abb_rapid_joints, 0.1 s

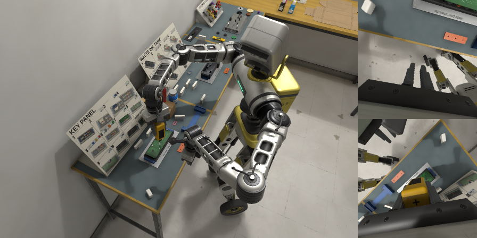R joints 96 3 -91 64 -75 85 127, 483 67 1055, -8 19 -98, 91 41 1, 42. L joints 97 55 -106 123 88 -80 32, 359 200 973, 0 0 -100, -59 -81 0, 15. Torso joints 461. Base. Camera 519 721 1960, -12 -61 -78, -99 16 2
T_ROB_R: MoveAbsJ [95.9,2.6,-90.7,64.1,-75.1,84.8,127.2], vmax, fine, tool0;
T_ROB_R: g_MoveTo 41.8;
T_ROB_L: MoveAbsJ [97.3,54.9,-105.6,123.2,88.5,-79.8,32.1], vmax, fine, tool0;
T_ROB_L: g_MoveTo 15.1;
Set_torso [460.9];
Set_base [0.0,0.0,0.0];

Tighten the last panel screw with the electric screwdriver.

T_ROB_R: MoveAbsJ [95.0,2.3,-91.5,63.7,-75.6,84.3,126.9], vmax, fine, tool0;
T_ROB_R: g_MoveTo 31.8;
T_ROB_L: MoveAbsJ [97.2,54.8,-105.6,122.9,88.7,-79.9,31.8], vmax, fine, tool0;
Set_base [0.1,-0.1,0.0];
